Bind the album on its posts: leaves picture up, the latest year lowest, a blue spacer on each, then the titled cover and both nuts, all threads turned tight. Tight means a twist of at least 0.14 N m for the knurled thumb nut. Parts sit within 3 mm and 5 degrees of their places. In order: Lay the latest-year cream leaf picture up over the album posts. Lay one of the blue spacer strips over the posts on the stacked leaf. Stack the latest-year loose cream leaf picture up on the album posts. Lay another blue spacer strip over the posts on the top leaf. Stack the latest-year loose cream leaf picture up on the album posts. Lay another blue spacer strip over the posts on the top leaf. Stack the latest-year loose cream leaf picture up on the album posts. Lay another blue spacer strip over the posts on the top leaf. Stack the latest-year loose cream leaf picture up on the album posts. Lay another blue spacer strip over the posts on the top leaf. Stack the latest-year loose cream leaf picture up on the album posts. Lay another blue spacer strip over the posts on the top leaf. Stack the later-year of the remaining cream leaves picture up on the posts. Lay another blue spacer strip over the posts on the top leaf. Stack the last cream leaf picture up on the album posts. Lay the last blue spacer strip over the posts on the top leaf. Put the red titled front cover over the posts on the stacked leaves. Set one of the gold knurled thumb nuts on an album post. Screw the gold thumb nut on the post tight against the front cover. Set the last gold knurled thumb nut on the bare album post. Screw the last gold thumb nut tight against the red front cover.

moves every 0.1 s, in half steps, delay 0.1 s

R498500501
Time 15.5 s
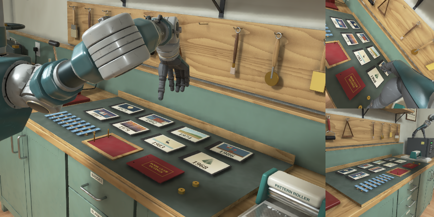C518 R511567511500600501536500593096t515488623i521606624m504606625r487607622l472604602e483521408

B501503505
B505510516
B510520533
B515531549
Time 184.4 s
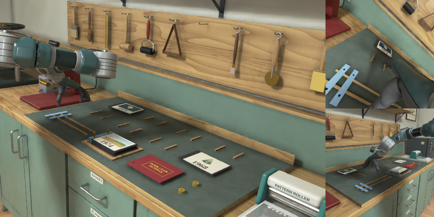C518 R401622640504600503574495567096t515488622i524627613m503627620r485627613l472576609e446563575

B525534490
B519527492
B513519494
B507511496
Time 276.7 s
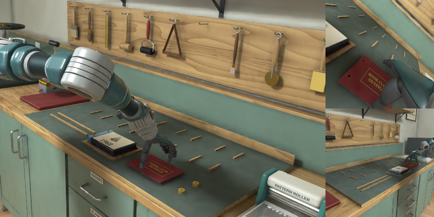C518 R505635525498600502564499577096t515486622i524627613m504626621r485627612l472576609e463542441

hold
hold
hold
R497500503
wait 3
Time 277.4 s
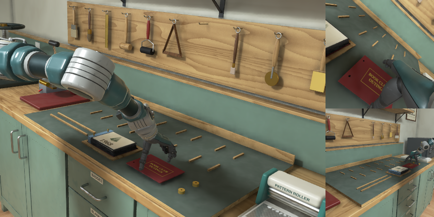C518 R505635526498600502564500577096t515486622i524627613m504626621r485627612l472576609e464542441

Rm501507497
Rt500501501
hold
Rm500501499
hold
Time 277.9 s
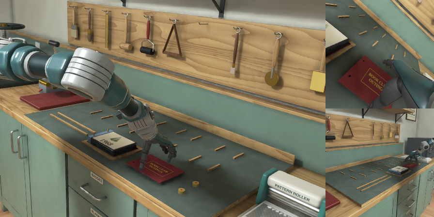C518 R505635526498600502564500577096t515487623i524627613m504633618r485627612l472576609e463542441

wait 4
R498512501501500502500
R498524501499502502500
R498528499
R498524501
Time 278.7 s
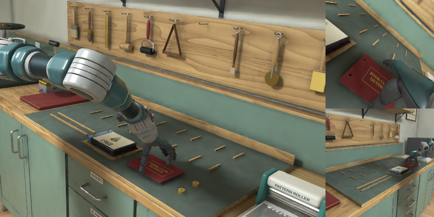C518 R505638526497600502565501576096t515487623i524627613m504633618r485627612l472576609e464543442

R496520501
R496514501
R498506501
hold
